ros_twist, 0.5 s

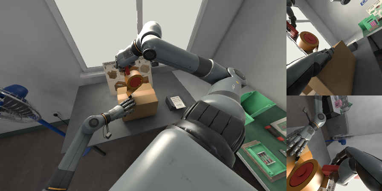R 491 -309 391, 53 -30 -79, 41 91 -8, 16, tips 14 29 123, 25 60 123, 6 62 124, -13 54 120. L 419 -207 117, 4 -47 -88, -6 88 -47, 28, tips 58 -103 74, 33 -142 96, 6 -153 102, -22 -144 98. Base. Head -45 48. Camera 103 -55 674, 48 -47 -74, -71 -71 0

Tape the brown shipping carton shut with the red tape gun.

right_twist: {linear: {x: 0.069, y: 0.113, z: 0.001}, angular: {x: -0.07, y: 0.05, z: 0.00}}
right_gripper: {position: 0.001}
right_thumb: {thumb_x: 0.003, thumb_y: 0.002, thumb_z: -0.002}
right_index: {index_x: 0.000, index_y: 0.000, index_z: 0.000}
right_middle: {middle_x: 0.000, middle_y: 0.000, middle_z: 0.000}
right_ring: {ring_x: 0.000, ring_y: 0.000, ring_z: 0.000}
left_twist: {linear: {x: 0.000, y: 0.000, z: 0.000}, angular: {x: 0.00, y: 0.00, z: 0.00}}
left_gripper: {position: 0.014}
left_thumb: {thumb_x: 0.000, thumb_y: 0.000, thumb_z: 0.000}
left_index: {index_x: 0.000, index_y: 0.000, index_z: 0.002}
left_middle: {middle_x: 0.000, middle_y: 0.000, middle_z: 0.000}
left_ring: {ring_x: 0.000, ring_y: 0.000, ring_z: 0.000}
cmd_vel: {linear: {x: 0.000, y: 0.000}, angular: {z: 0.000}}
head: {pan: 0.00, tilt: 0.00}
